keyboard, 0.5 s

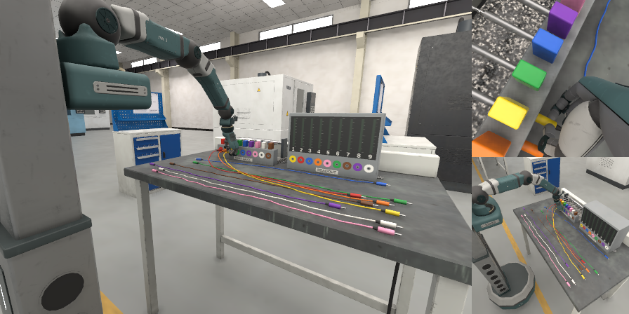R -41 219 1186, -33 74 59, 56 65 -51, 0, tips 16 36 106, 19 56 108, 6 45 62. Base. Camera 260, 0 20 98, 100 0 0

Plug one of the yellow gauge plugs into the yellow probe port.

> d3 r2 w7
